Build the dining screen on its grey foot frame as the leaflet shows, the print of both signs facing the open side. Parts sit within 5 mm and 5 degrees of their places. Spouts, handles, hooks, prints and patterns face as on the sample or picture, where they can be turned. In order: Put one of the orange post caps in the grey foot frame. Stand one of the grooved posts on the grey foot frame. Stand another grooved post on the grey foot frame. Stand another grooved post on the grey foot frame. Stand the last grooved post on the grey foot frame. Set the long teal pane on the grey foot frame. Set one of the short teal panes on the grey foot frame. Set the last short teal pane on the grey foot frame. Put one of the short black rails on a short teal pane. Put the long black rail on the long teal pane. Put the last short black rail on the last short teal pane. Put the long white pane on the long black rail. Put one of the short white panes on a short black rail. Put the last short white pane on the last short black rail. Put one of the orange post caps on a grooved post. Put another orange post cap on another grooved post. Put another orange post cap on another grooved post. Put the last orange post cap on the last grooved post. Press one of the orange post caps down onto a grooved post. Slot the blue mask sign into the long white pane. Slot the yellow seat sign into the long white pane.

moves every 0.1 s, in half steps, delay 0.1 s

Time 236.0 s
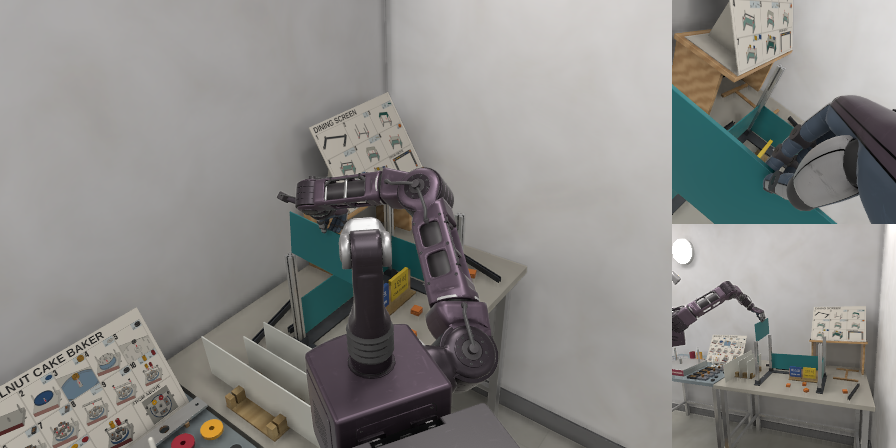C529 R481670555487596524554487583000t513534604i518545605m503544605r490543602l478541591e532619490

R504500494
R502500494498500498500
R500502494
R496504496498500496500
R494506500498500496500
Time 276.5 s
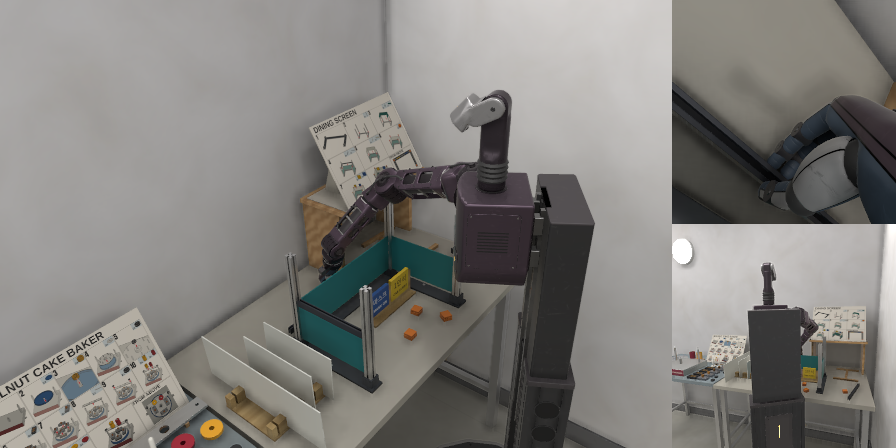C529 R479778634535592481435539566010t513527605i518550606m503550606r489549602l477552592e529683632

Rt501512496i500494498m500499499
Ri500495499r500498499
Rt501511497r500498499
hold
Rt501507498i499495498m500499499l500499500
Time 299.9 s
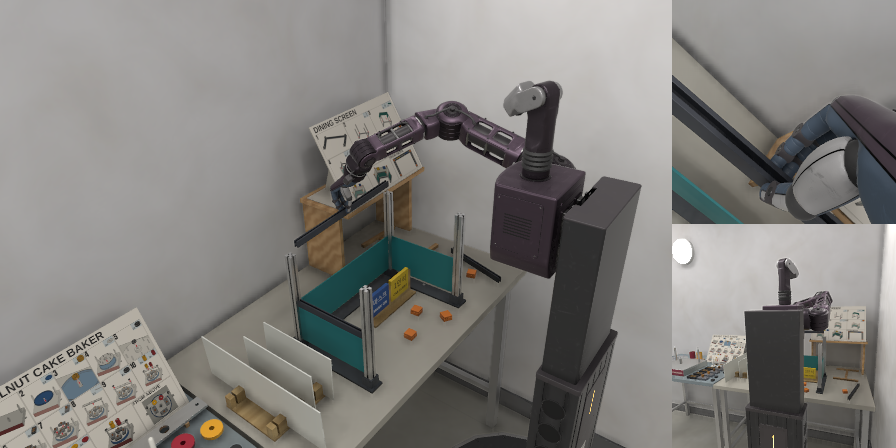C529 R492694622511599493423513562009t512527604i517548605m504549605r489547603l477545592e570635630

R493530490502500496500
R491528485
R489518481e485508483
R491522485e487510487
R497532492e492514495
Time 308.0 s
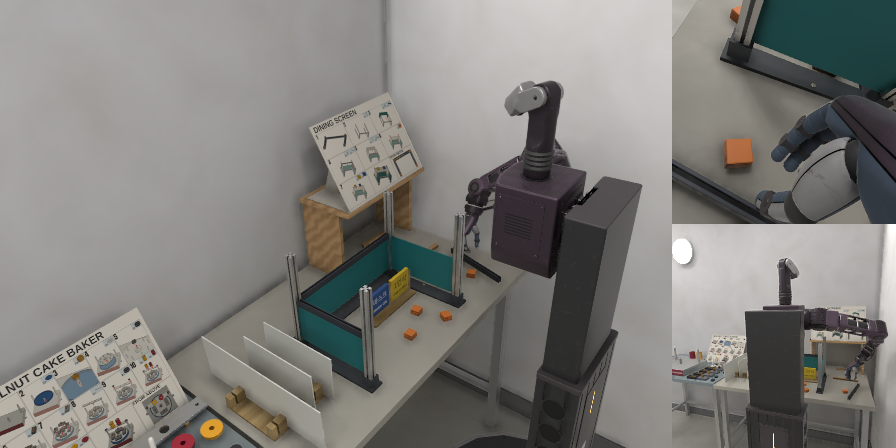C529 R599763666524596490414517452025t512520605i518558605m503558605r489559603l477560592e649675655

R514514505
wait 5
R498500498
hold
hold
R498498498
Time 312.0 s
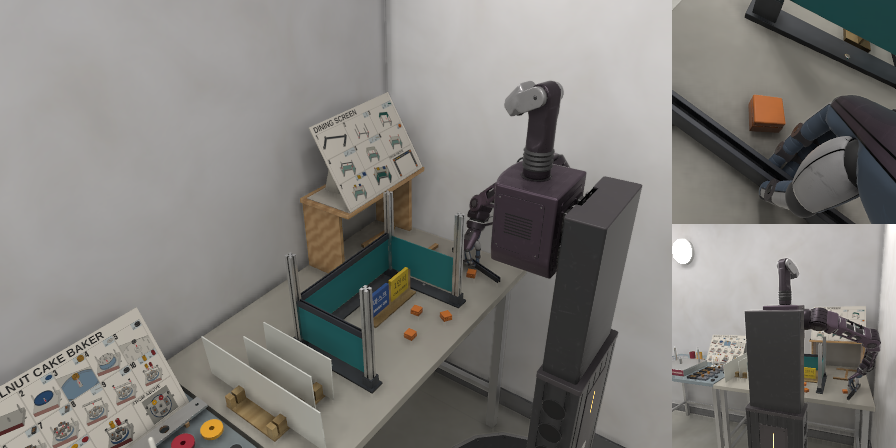C529 R602780668525596491417517446009t513528605i517549606m503549605r490549602l476546592e641687653

hold
R500490498500498500500
R500478498500496500500
R500458498500494500500
R500448498502492498500e517460509
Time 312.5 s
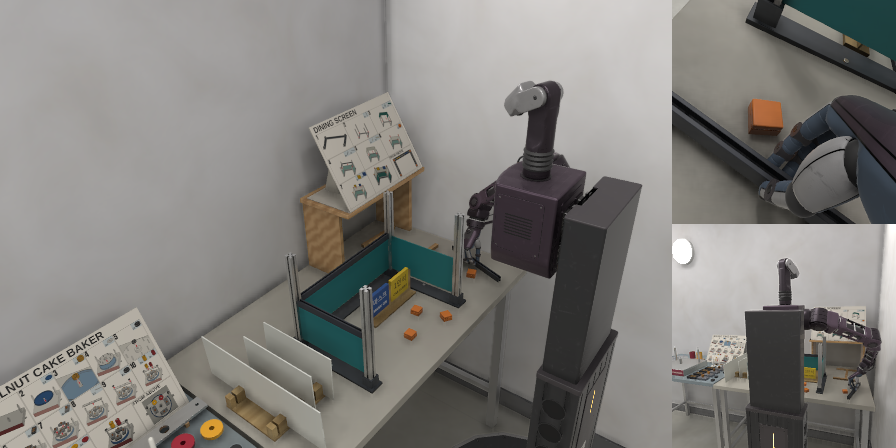C529 R602777668525596492418516445009t513528605i518549606m503549605r490548602l476545592e642686653

R500450498
R500464498500494500500
R500480498
hold
hold
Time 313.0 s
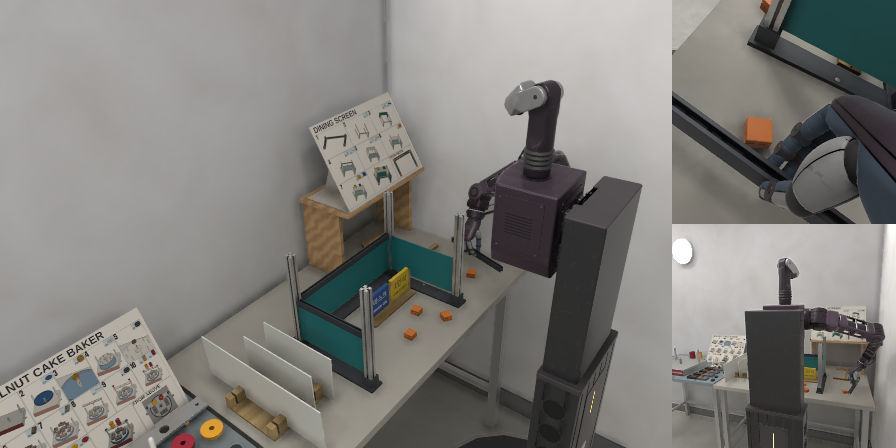C529 R602769668526596493421517441009t513528605i518549606m503549605r490548602l476545592e645679654

hold
R500494496
R500482496e500482500
R500464498e498464500
R500448498e498450500
R500442498e502446500
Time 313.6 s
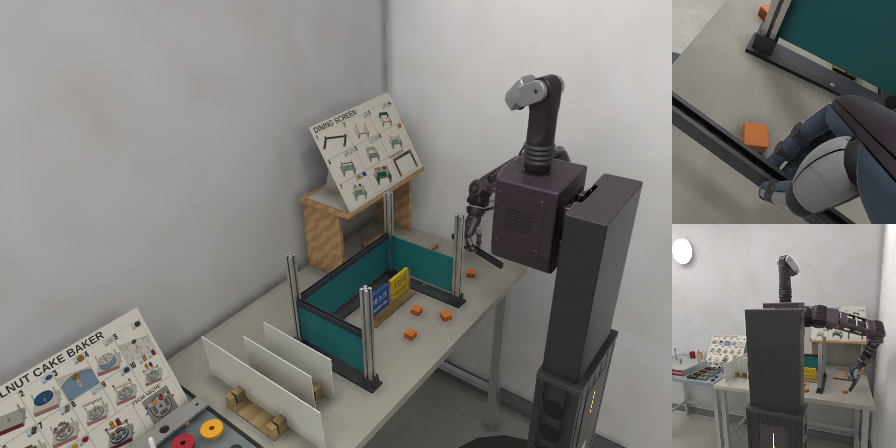C529 R603764668526596493421517441009t513528605i518549606m503549605r490548602l476545592e646676655

R500440498e504446500
R500446498e500448500
R500458498e496456500
R498478498t500517494i499488495m501497498l501499500e492476501
hold
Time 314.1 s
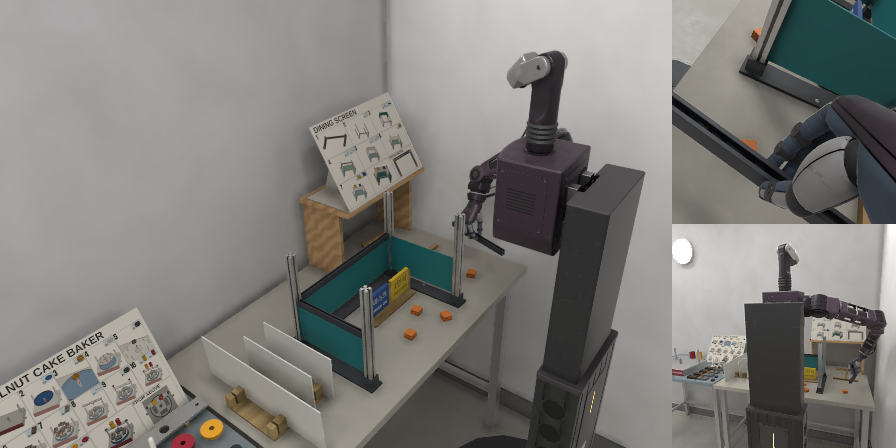C529 R603752668526596493421517441009t513528605i518549606m503549605r490548602l476545592e646663655

hold
hold
hold
R496486494
R489472493500498500500
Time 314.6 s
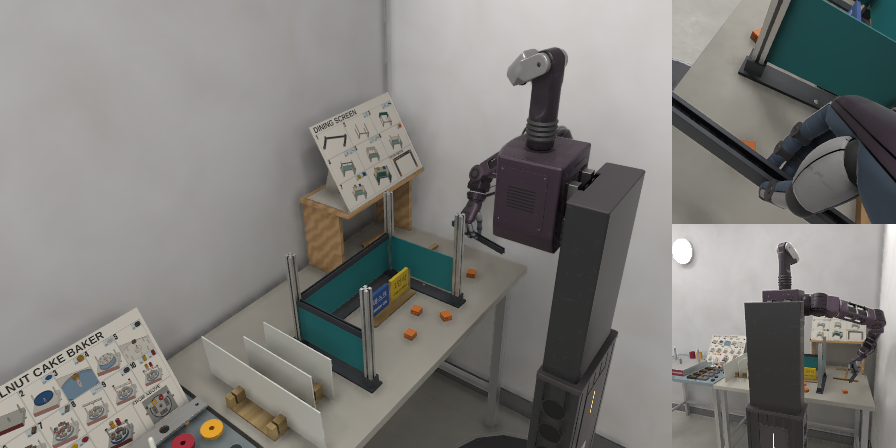C529 R602752668526596493421517441008t513528605i518549606m504549605r490548602l477546592e645662655

R477448490500496500500
R467426488500492502500
R459408485500490502500
R455400483500490502500
R453396484500490502500
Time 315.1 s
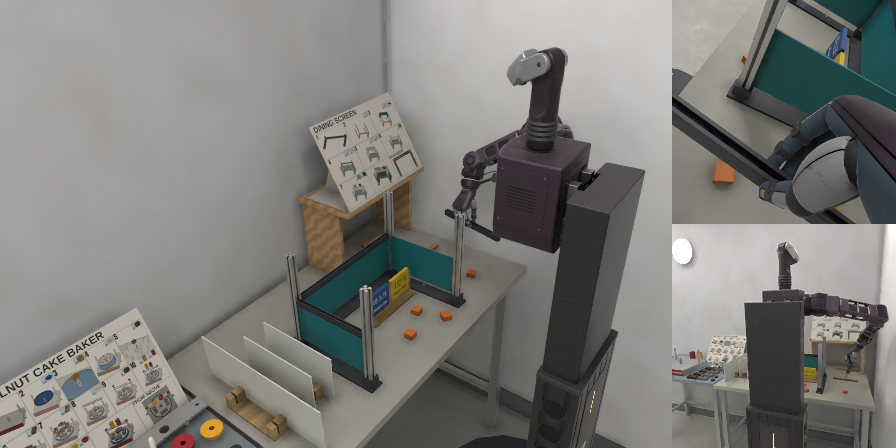C529 R595736666525597495424516437008t513528605i518549606m504549605r490548602l477546592e647656655

R450396482498490502500
R449396484498490502500e488464507
R445398484498490504500
R439404485500490504500
R431412483500488502500m500498499
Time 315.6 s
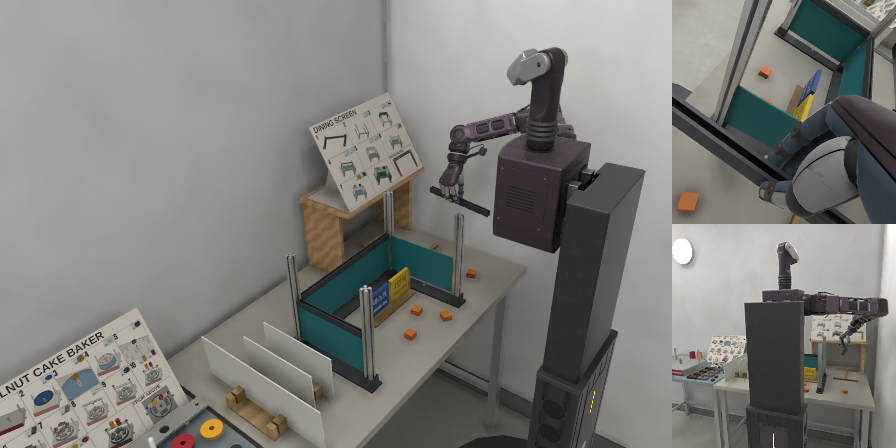C529 R583711663523597496429514431008t513528605i518549606m504549605r490548602l477546592e646647657

R418428480500488502500e435472513
R408446471498490502500e423470512
R408462449498490502500e424476506
R416472430500490504500e432486503
R430476421500490504500e444490500
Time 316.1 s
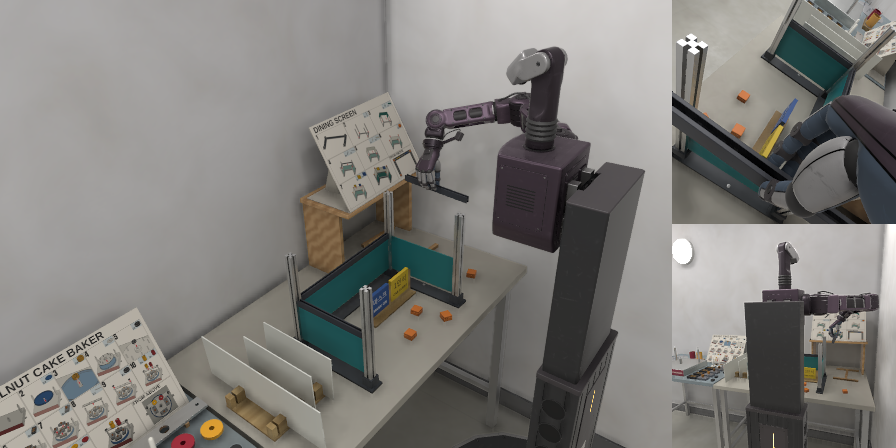C529 R562697656522598498436513424009t513528605i518549606m504549605r490548602l477546592e631641660

R444480426500492504500e452488498
R462486443500494502500e466492499
R477492460500496502500
R489494481
hold
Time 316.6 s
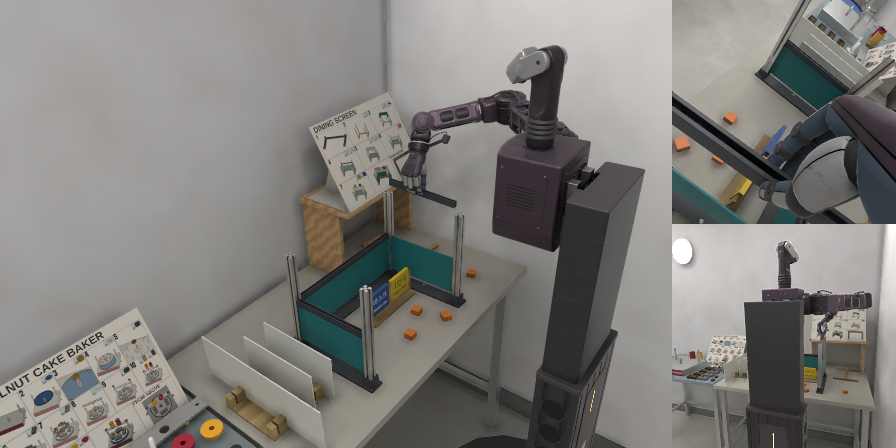C529 R551693642520598500440512421009t513528605i518549606m504549605r490548602l477546592e620639659

R500498496
hold
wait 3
R502498496
hold
hold
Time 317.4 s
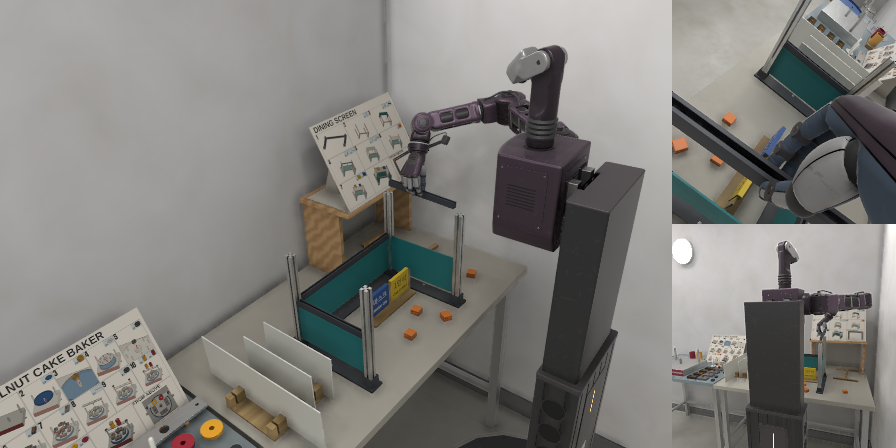C529 R551693642519598499440511421009t513528605i518549606m504549605r490548602l477546592e620639659

hold
R500506498
R502516498502500502500
R508524493504500502500
R511526489t500516495i498487495m500499500l499499500
R515522485
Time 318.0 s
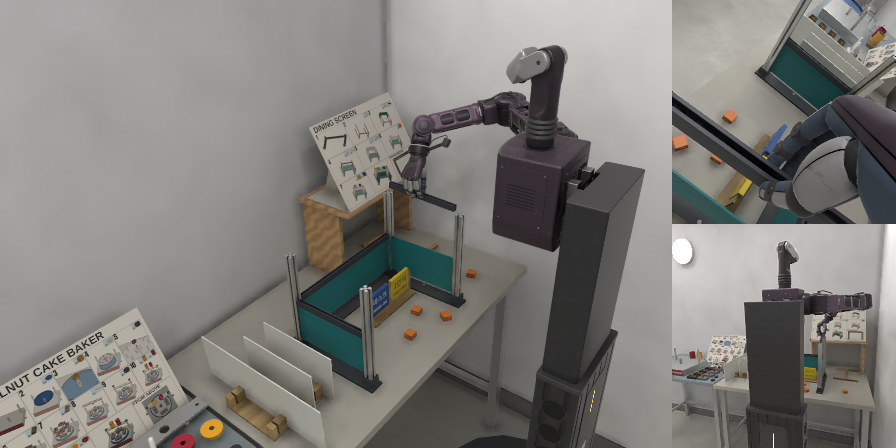C529 R551696641518598501440512421009t513528605i518549606m504549605r490548602l477546592e620640660

R513520485
R509526489
R502538494
R496550500498500498500
R492560503498500496500i501487495r500500501l502499499
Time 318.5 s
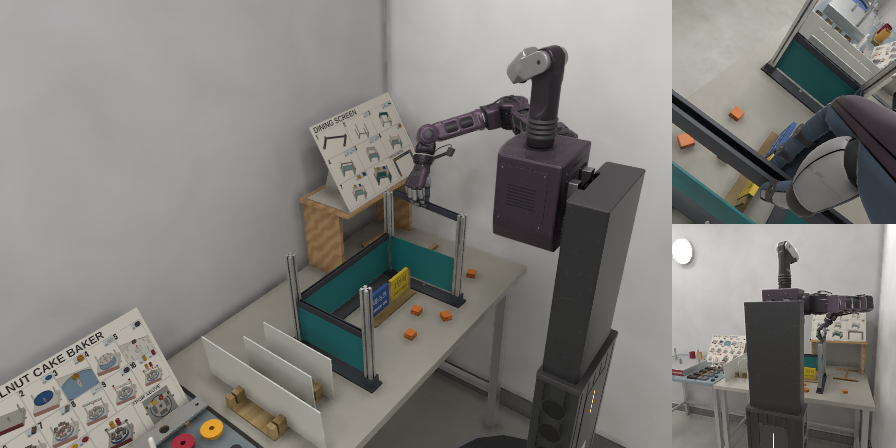C529 R554703639518598501440512421009t512528605i516549606m504550605r490548601l475545592e622643660

R490568501503500492500e467526494
R492572497507500489500e461524493
R493574492511500487500r500498499l500499500e459526491
R495578492511500487500e463526491
R495576492511500489500
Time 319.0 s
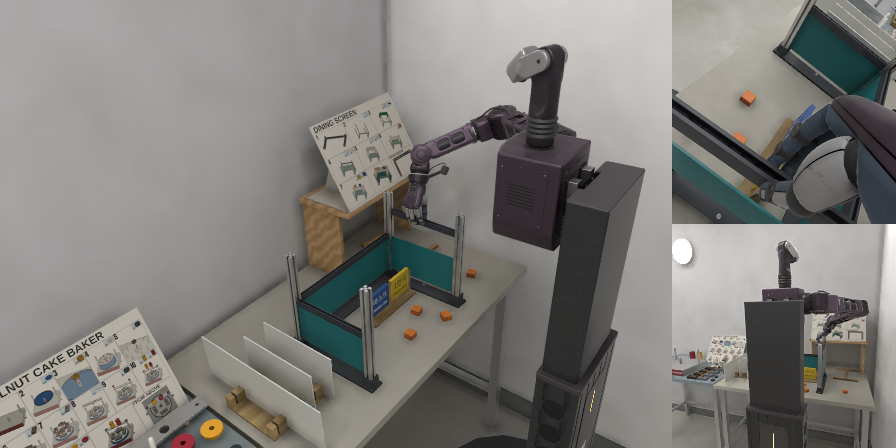C529 R552720640526597504441519422009t512528605i518549606m504550605r490549602l477546592e614650658

R495572492511500489500
R495556492509500491500
R496538494508500493500
R498518496
hold
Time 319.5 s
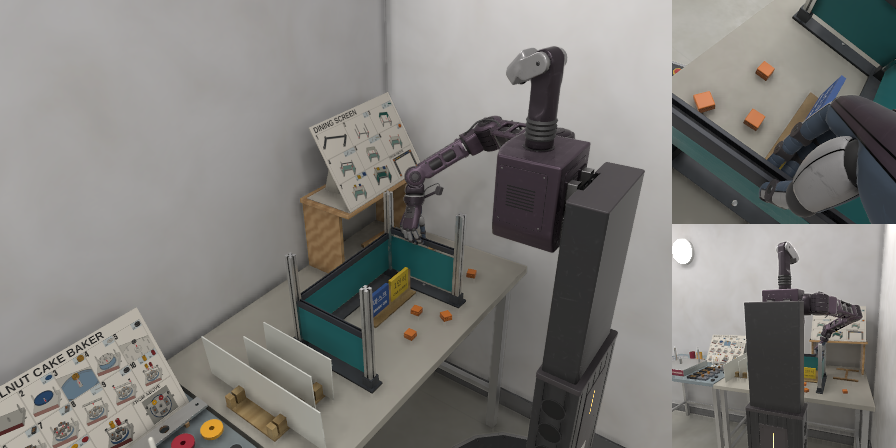C529 R551735639534593511443530423009t512528605i518549606m504549605r489548602l476546592e606657655

hold
hold
R500500496
R500506496502502502500t502517495l501499499
R500510496
R502508498502502502500
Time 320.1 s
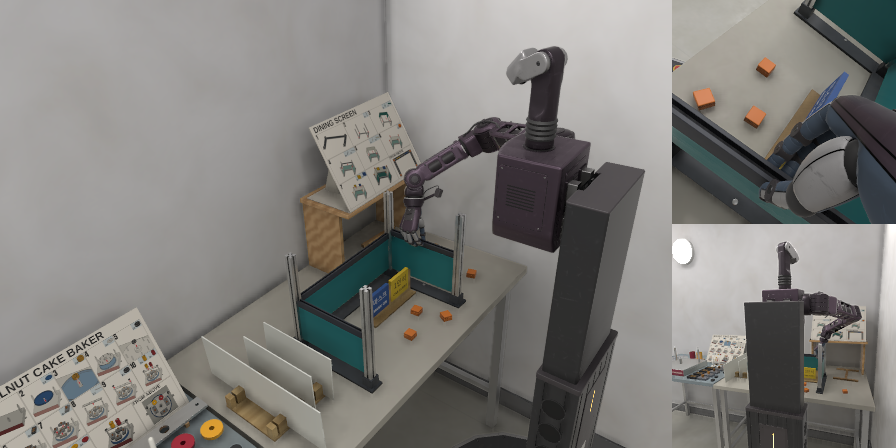C529 R551737639534593512443530424009t513528605i518548606m504549605r489548602l476546592e606657655

R502502500502500502500
R504500502
R504498502
R504500502
R504500502500500502500
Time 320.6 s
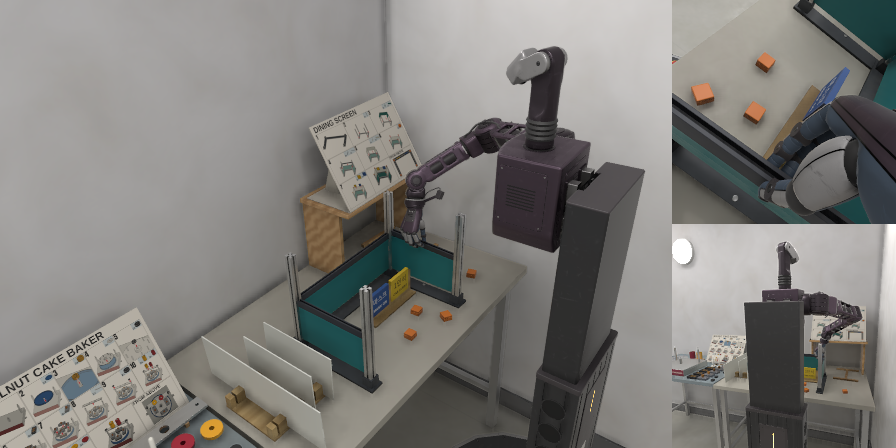C529 R552738640533594513442531425009t513528605i518549606m504549605r489548602l477546592e606658655

R504500502494500506500
R504500502487500513500
R504500502481500515500
R504500502481500515500
R502502500485500511500
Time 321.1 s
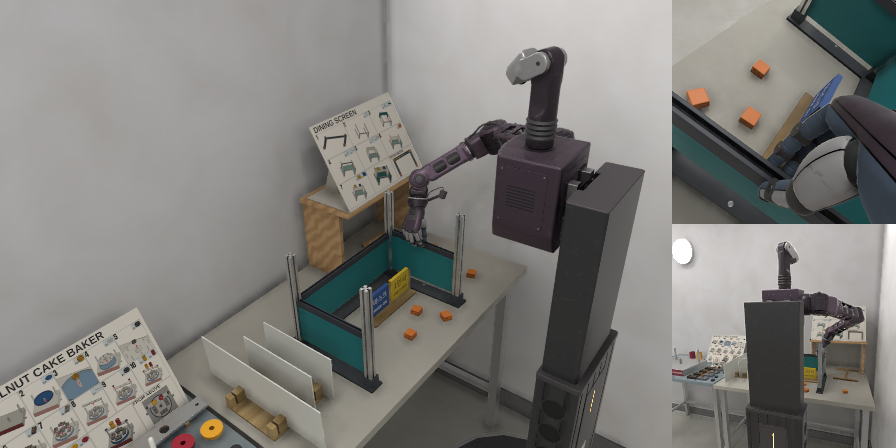C529 R552738640526596505440521423009t513528605i518549606m504549605r489548602l477546591e611660656

R500506498490500505500
R498508498494500498500
R498510498496500494500
hold
R500502496498500498500
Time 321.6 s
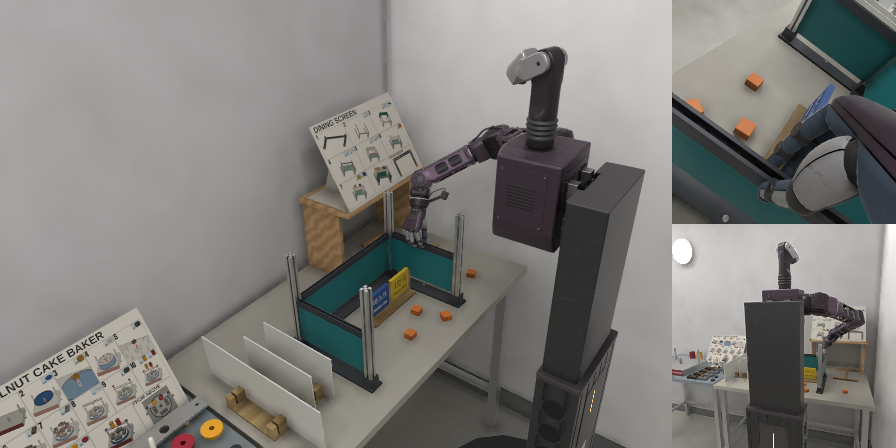C529 R552740641523597497439512421009t513528605i518549606m504549605r489548602l477546591e612664655

Rt501517494l499500500
hold
R502502498
Rt500509498i499493498m500499500r500499500
Rt500501500i500499500m500499500r500499500
Rt500498500i500502500m500502500r500502500l500502500
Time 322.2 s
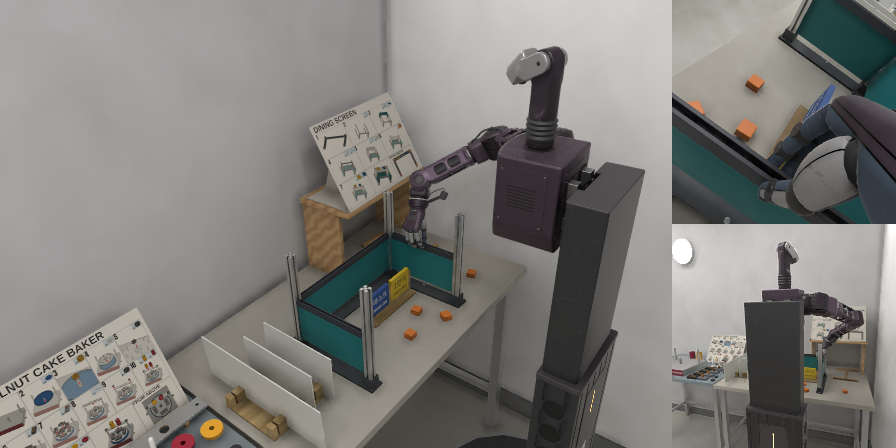C529 R552740641524597496440511421009t513527605i518549606m504549605r489548602l476546592e611664655

Rt500497500i500504500m500505500r500504500l500504500
Rt500492499i500510500m500510500r500509500l500511500
Rt500494499i500509499m500506500r500508500
Rt500497499i500505499l500507500
Rl501505500
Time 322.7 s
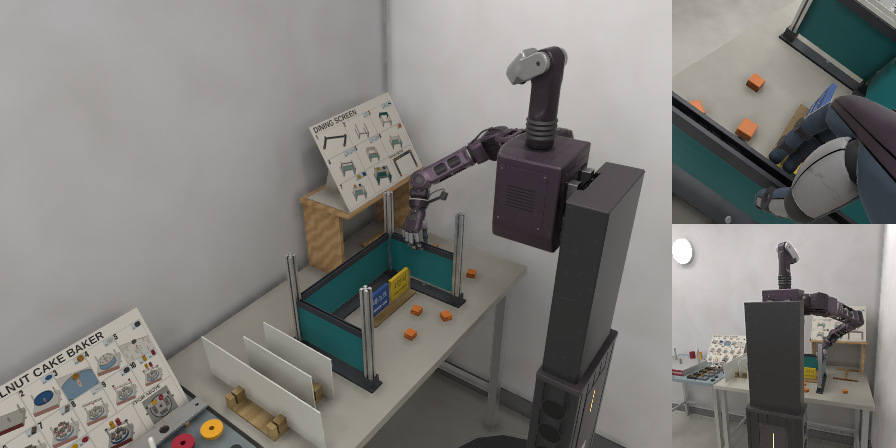C529 R552740641524597496440511421024t513520605i518557606m504557605r489556602l476555592e611664655

Rt500501500i500499500r500501500
hold
hold
R500486498
R500470498e504478506
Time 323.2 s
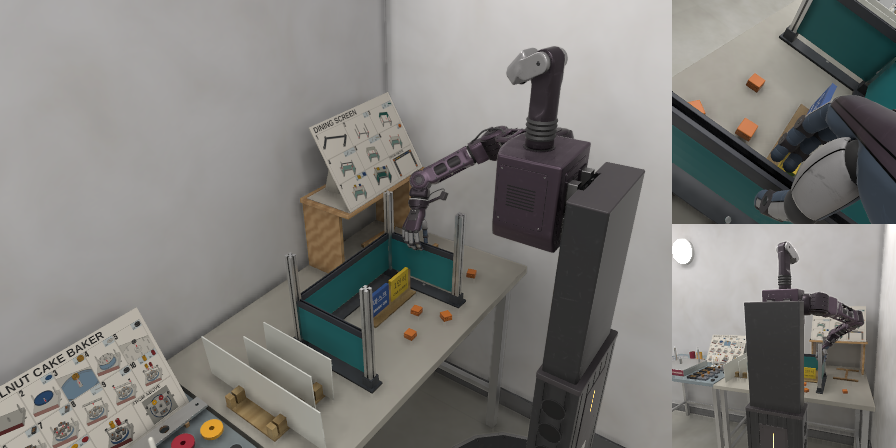C529 R552740641524597496440511421024t513521605i518558605m504557605r489558602l477560592e611664655

R500440496e511458513
R500416496
R500396496
R500386498
R500386498
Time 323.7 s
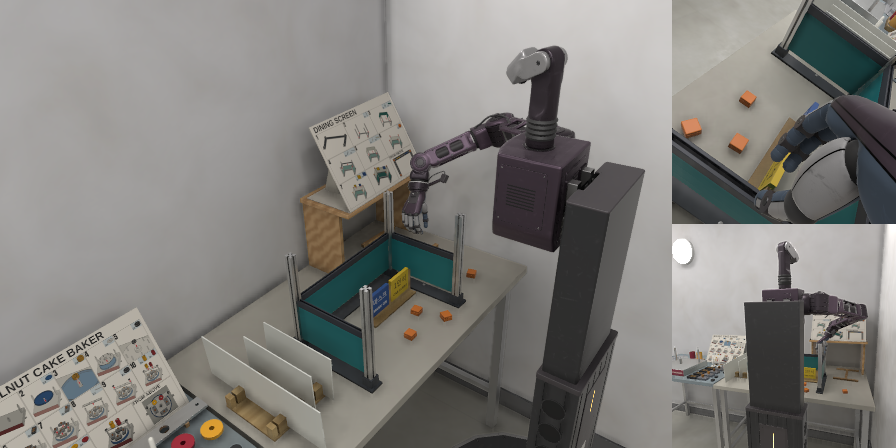C529 R552722641523597496439511421024t513521605i518557605m504557605r489558602l477560592e614655658

R500398496e515450507
R500424496e510460505
R500450496e506472502
R502476498
R500488498
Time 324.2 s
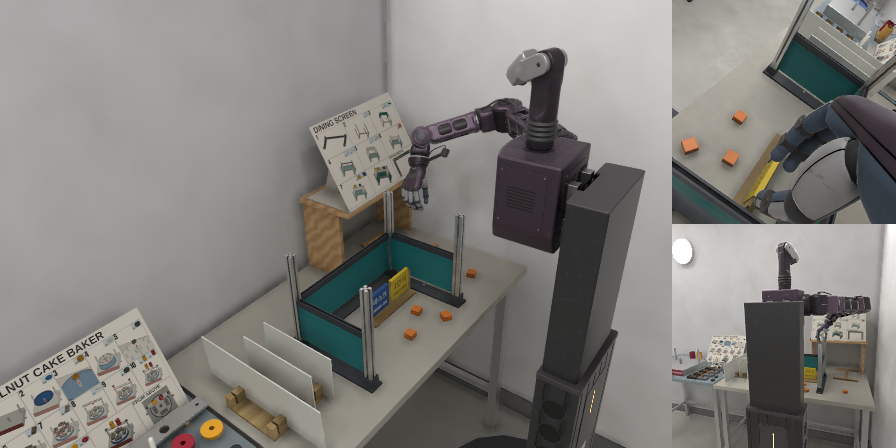C529 R552704640524597496440512421024t513521605i518557605m504557605r489558602l477560592e618644659

hold
hold
hold
B501503502
B503510509
B505521520
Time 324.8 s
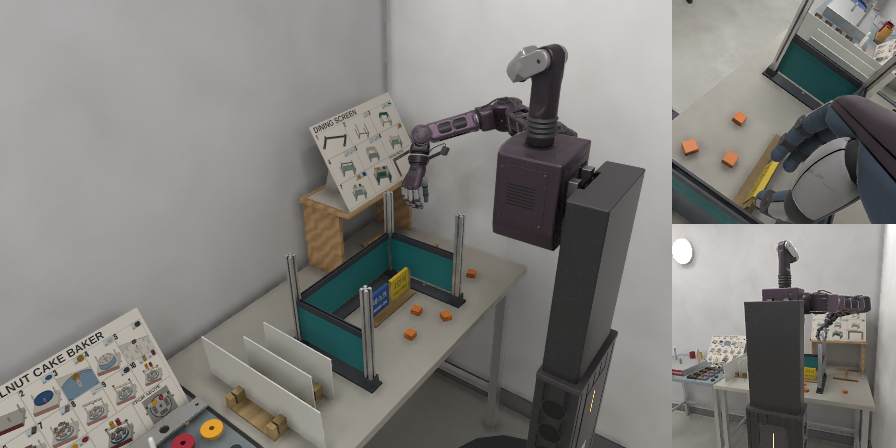C529 R552702640524597496440511421024t513521605i518557605m504557605r489558602l477560592e618644659

B507532530
B510542539
B512551547
B513559554
B513563559
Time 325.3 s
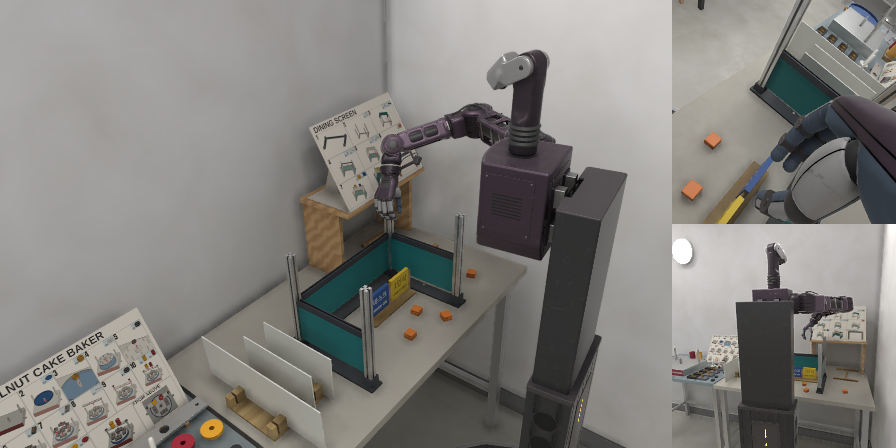C529 R526702622524597499449511415024t513521605i518557605m504557605r489558602l477560592e589643648

B514567562
B514567563
B514566561
B513563559
B512558554
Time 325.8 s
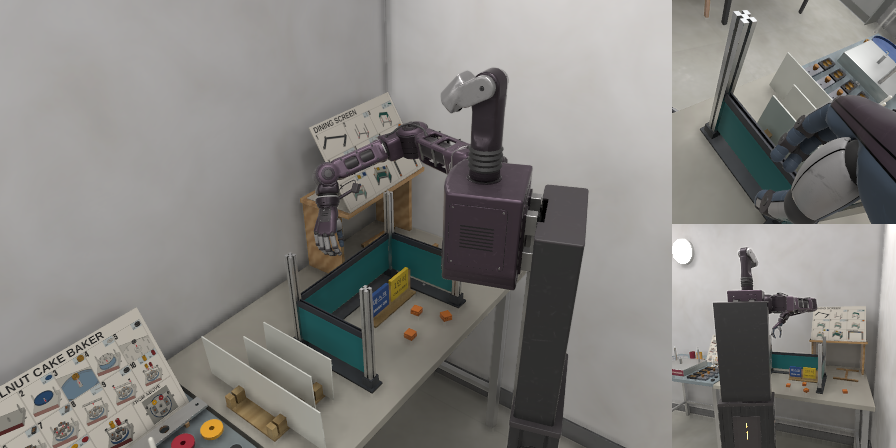C529 R483702578524597504469512406024t513521605i518557605m504557605r489558602l477560592e539643618

B511552549
B510543540
B508533531
B506522521
B503511510
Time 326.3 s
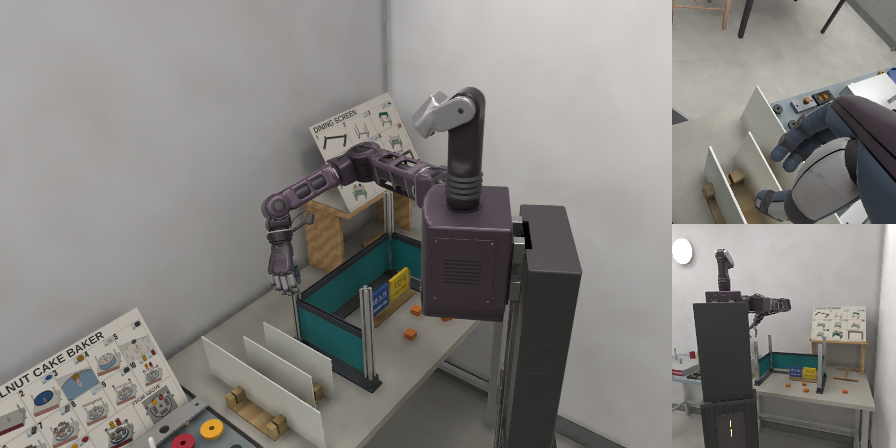C529 R459702539523597508485512402024t513521605i518557605m504557605r489558602l477560592e508644588

hold
hold
hold
hold
hold
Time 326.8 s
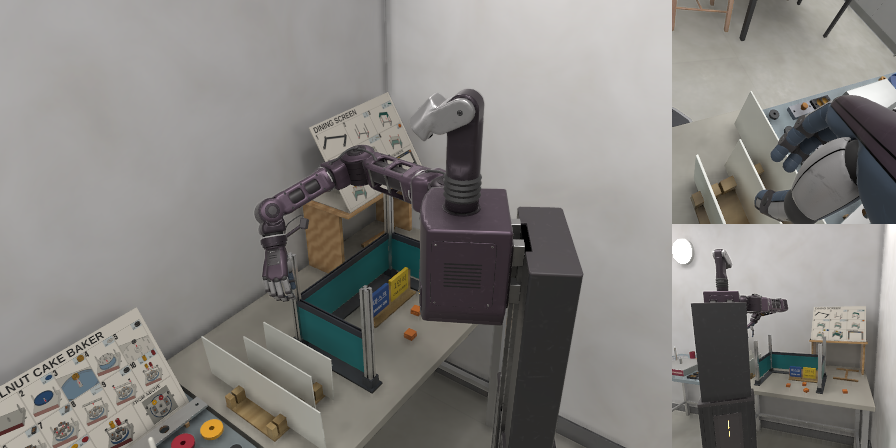C529 R457702537523597508487511402024t513521605i518557605m504557605r489558602l477560592e505644585

hold
hold
hold
R496508494500504500500t500502499r500496500l500496500
R487520487500510502500t501510498i499496500m500498500
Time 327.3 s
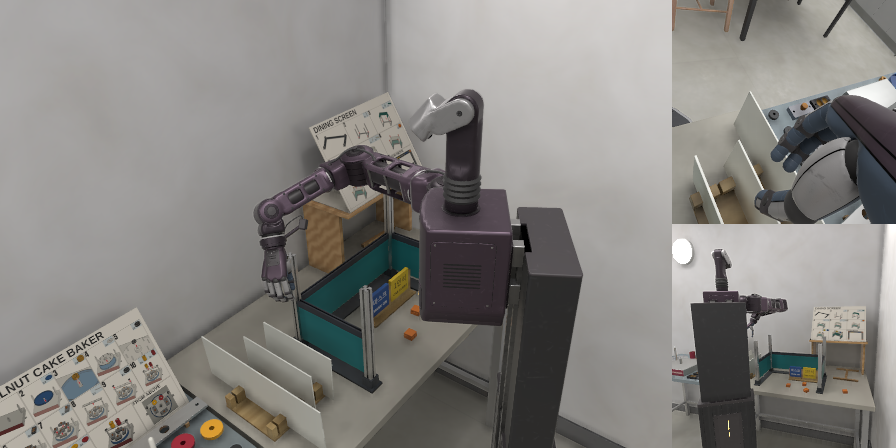C529 R457702536523597508487511402024t513521605i518557605m504557605r489558602l477560592e504644585

R472540478498520502500t500504500m500496500
R462558469496528504500t500509498i500496499m500498499
R451572462496536506500t499498501i500499500m500498500
R445578456496540506500t500507498i500495499m500498499
R442580454496540506500t500496501i500502501m500501501
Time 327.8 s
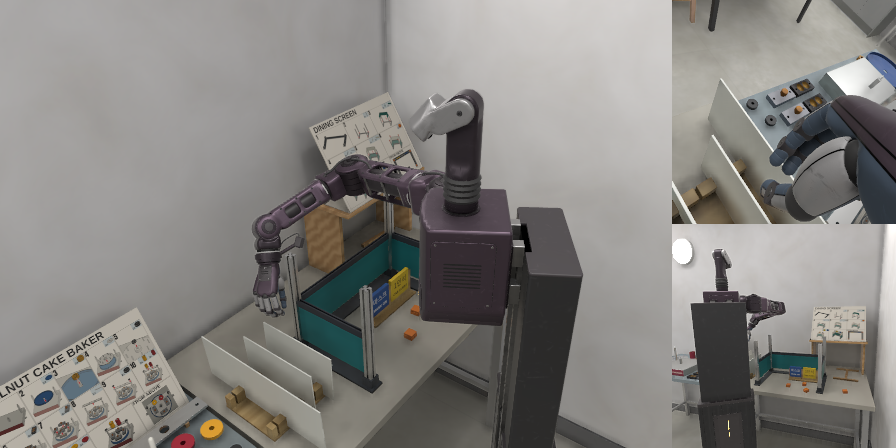C529 R450711532522597503472509404012t513529603i518553605m504554605r489554602l477556592e501650581

R442582452496540506500i500501501m500500501
R444576454496538506500
R449570458496536506500e475542460
R461550467496526506500e480528469
R476534478498518504500
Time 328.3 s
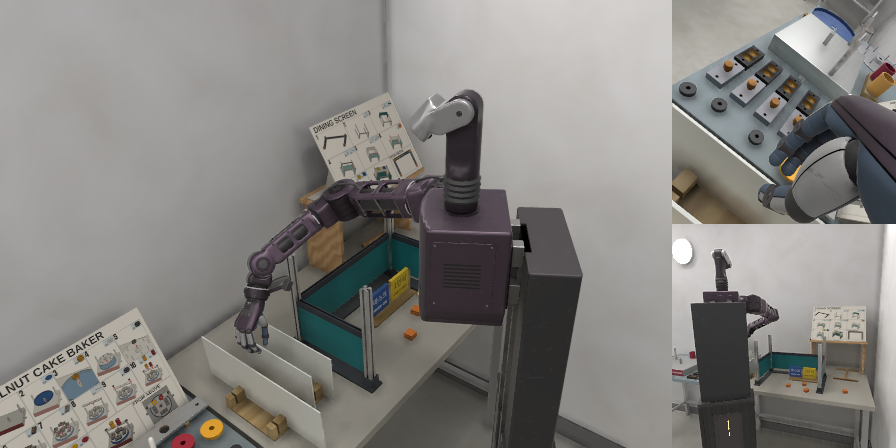C529 R435732520517598493440504420016t513525604i517554606m504554606r489554602l477556592e493661571

R489514489
R498506494500504502500
hold
R502498498
hold
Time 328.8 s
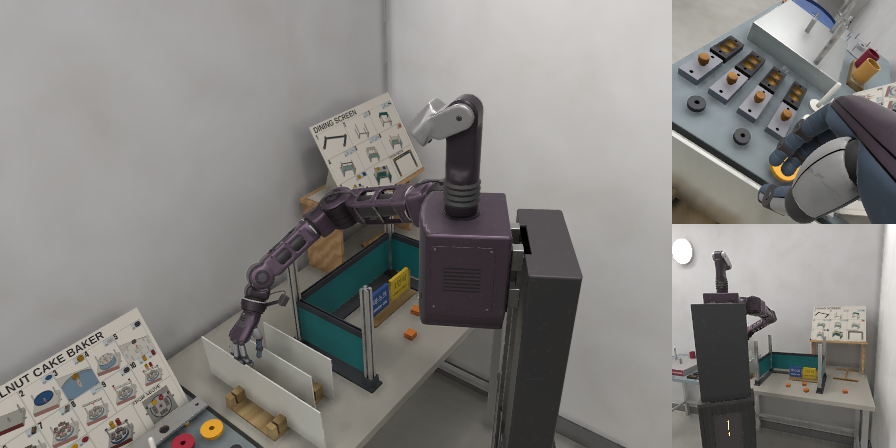C529 R431737517515598490434502425016t513525604i517554606m504554606r489554602l477556592e491664568

hold
R502508498
R502518498
R502532496
R502540496
R500542498
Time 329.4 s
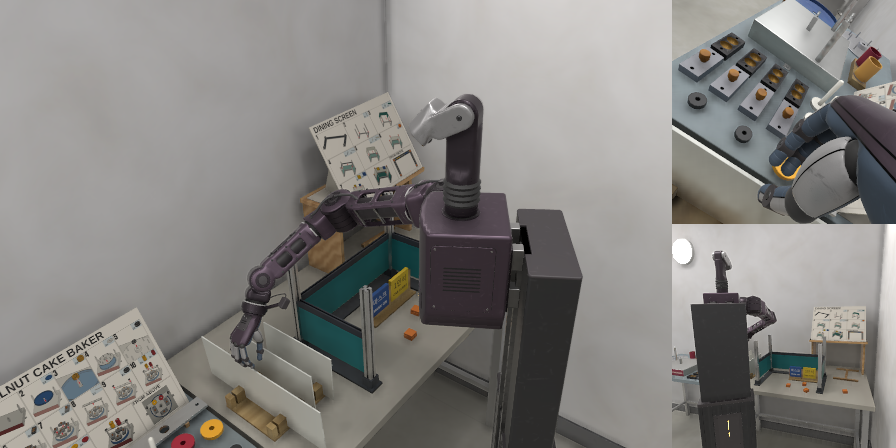C529 R431739517514598490434502425016t513525604i517554606m504554606r489554602l477556592e491666567

R502536498
R502528498
R502520498
R502512498
hold
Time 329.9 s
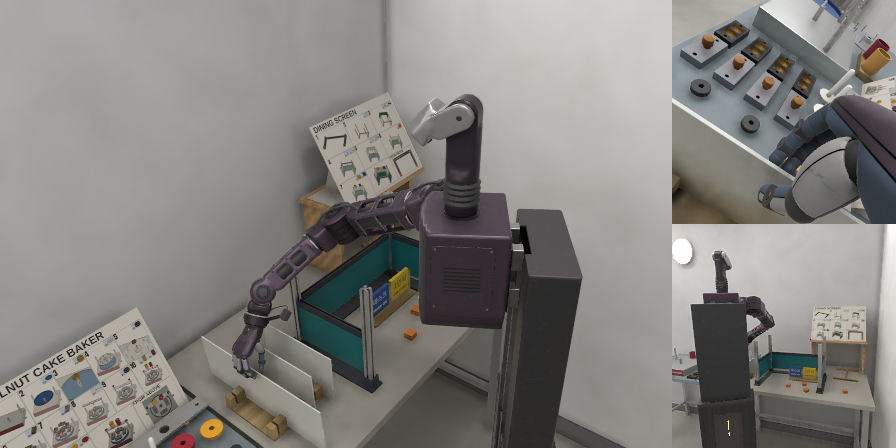C529 R431748517515598490434502425016t513525604i517554606m504554606r489554602l477556592e492673563

hold
hold
Rt500504500i500494499m500494499r500495500l500495500
hold
Rt500504500i500494500m500495500r500495500l500495500
Rt500504500i500496500m500496500r500495500l500495500
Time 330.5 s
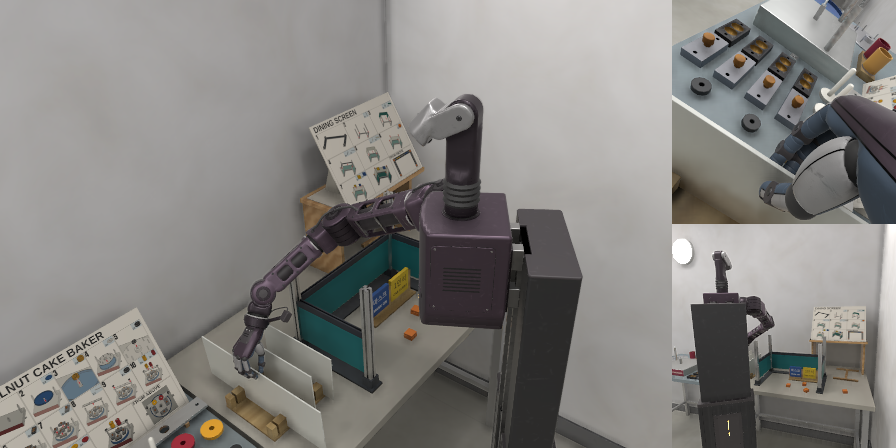C529 R431749517515598490434502425008t513528604i517548605m504549605r489550602l477552592e492673563

Rt500504500i500496500m500496500r500495500l500495500
Rt500504500i500495500m500495500r500495500l500495500
Rt500501500m500497500r500495500l500495500
Rt501512495i500495497m500498498l500496500
Rt503524489i499490494m500496497r501497499
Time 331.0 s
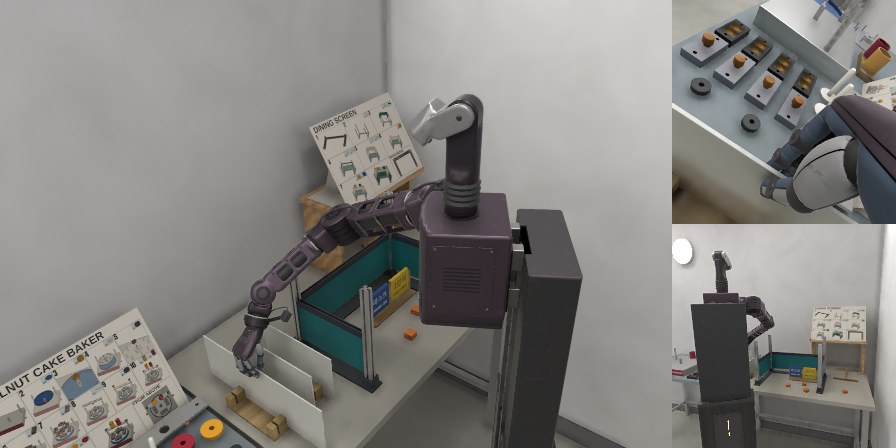C529 R431749517514598490434502425001t513530605i518544606m504544606r489543603l477544592e492673563

Rt504532483i499486492m500494496r501495498
Rt504529484r501494497l500498499
Rt504529484m500493496
Ri501485493l501498499
Ri501485493
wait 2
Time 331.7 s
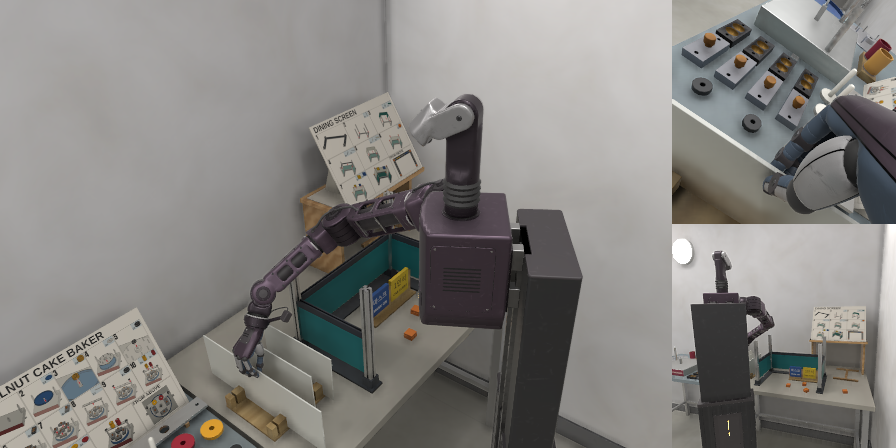C529 R431749517515598490434502425000t513533604i516543605m502544604r489543603l477543592e492673563

hold
hold
R500498500
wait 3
R502494498502496500500
R500490498500490500500
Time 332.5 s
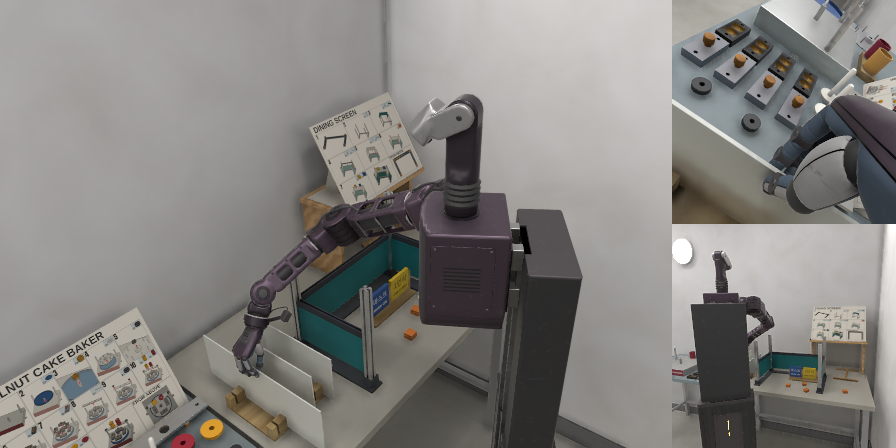C529 R431749517515598490434502425000t513533604i517543605m502544604r489543603l477543592e492673563

R500484496500484500500
R502478496500480500500
R502466496500476500500t503528485m502494497l499499500
R502452498500478500500
R500438498500486500500e489460513
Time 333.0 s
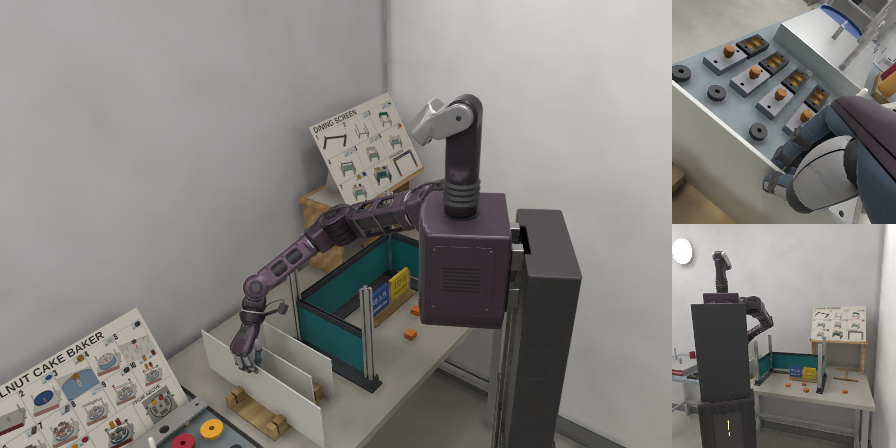C529 R431744517516598493447502415000t514534604i517545605m503544604r489541602l477542591e491673562

R502428498i499482491l501499500
R502422498
R502420498
R502420498
R502422496
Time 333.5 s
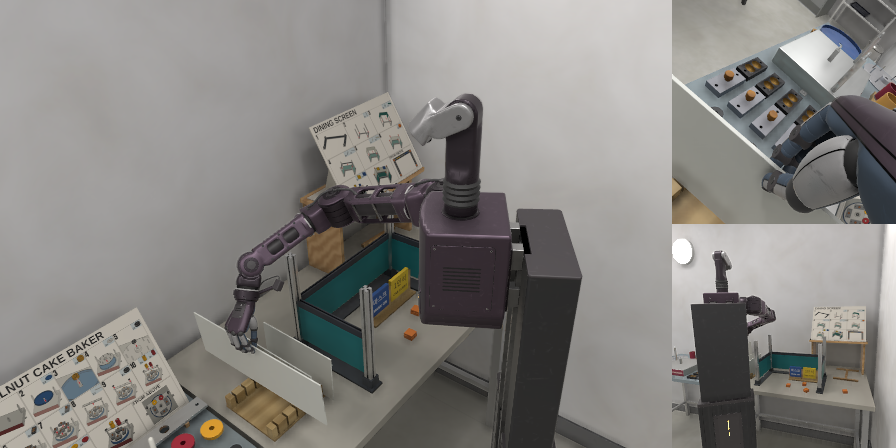C529 R431727517516598493451502413000t514534604i518545605m504544604r489541602l477541591e490662567

R502420496
R502424498e497452512
R502436498e497460508
R502454498
R502476498t500527485m499495498
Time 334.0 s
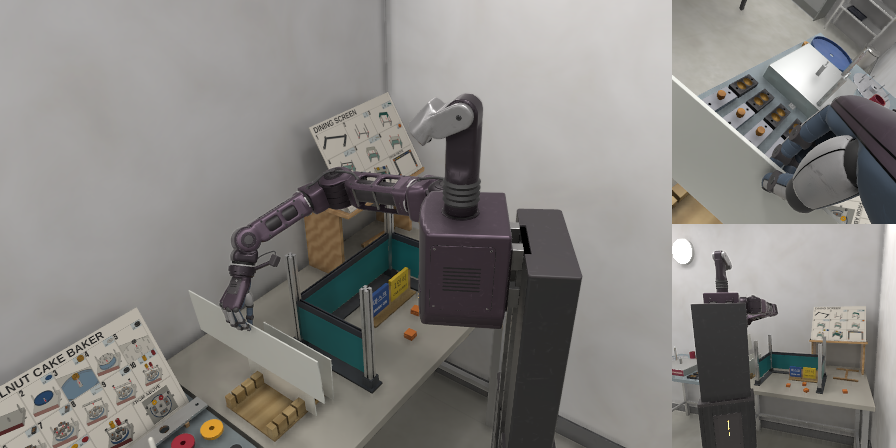C529 R431711517516598493451502413000t514534604i518545605m504544604r489541602l477541591e490651571

hold
hold
hold
hold
R504496496
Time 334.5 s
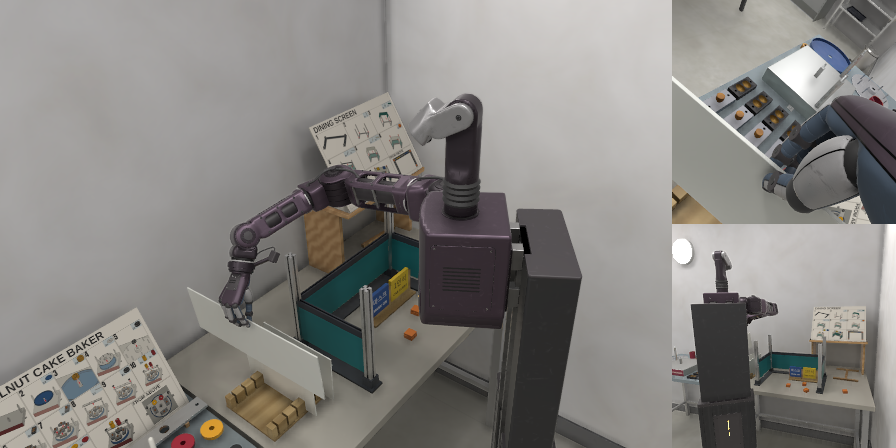C529 R431708517516598493450502413000t514534604i518545605m503543605r489541602l477541591e491650571

R504498496
R504498496
hold
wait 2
R502492498
R502480498e498482498
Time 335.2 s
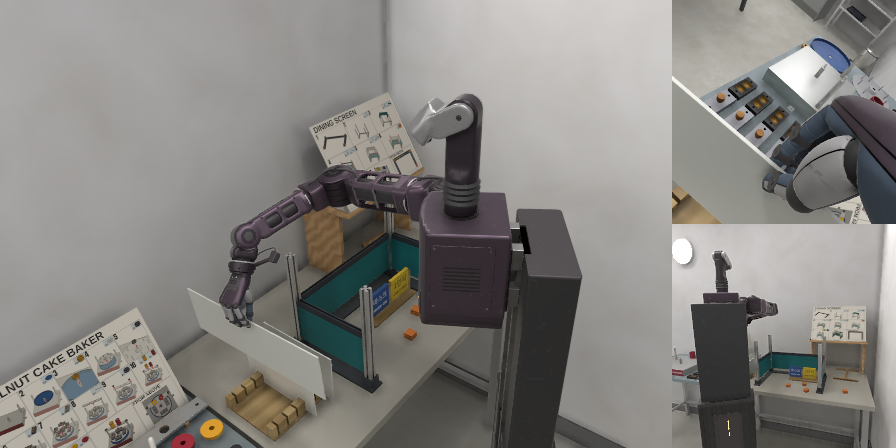C529 R431708517516598493451502413000t514534604i518545605m503544605r489541602l477541591e491650571

R502462498e498462498
R502446496t500527486i498481490m501494497e498448498
R504440496e498446500
R502440496e500448500
R502444498e500450500
